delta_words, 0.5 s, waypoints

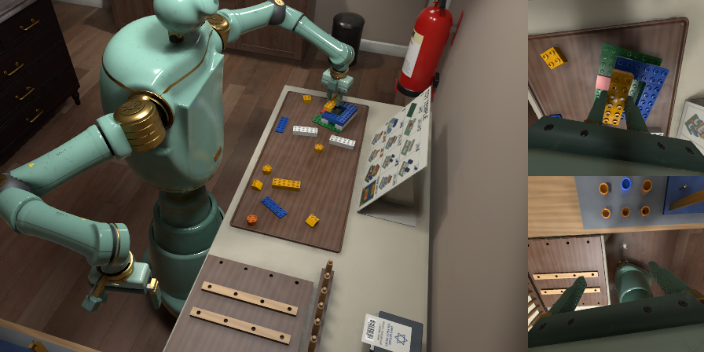R -273 865 457, 0 100 0, -99 0 11, 110. L 304 1006 1408, 0 100 1, 82 1 -57, 31. Base. Camera 1091, 2 72 70, 100 -2 0

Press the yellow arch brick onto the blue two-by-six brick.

R right 0 L right 3 down 8 away 1 close 31 B500500500
